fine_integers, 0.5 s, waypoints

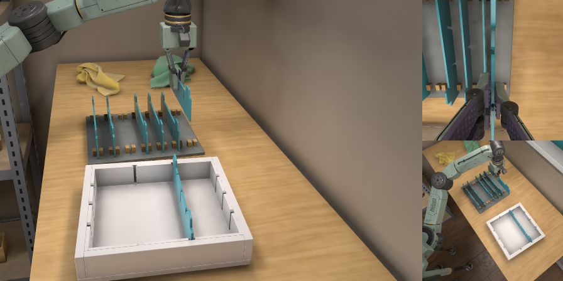R 825 -31 1016, 1 1 -100, 96 -27 0, 3. Camera 348 -966 1379, 47 76 -45, 86 -51 4
82530,-3093,101633,-25020,-18996,-132,320

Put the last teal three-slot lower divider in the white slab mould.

70085,-18340,101058,-25458,-18475,-47,0
